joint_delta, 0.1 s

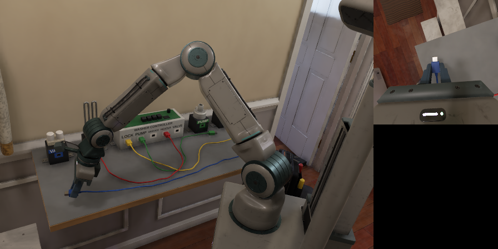R joints 29 44 49 106 -52 30 19, 622 91 66, 31 16 -94, 48 -88 1, 19. Torso joints 520. Base. Camera 186 769 779, 14 -85 -50, -97 -21 10

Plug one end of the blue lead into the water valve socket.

R479487466468518515565482 B500500500
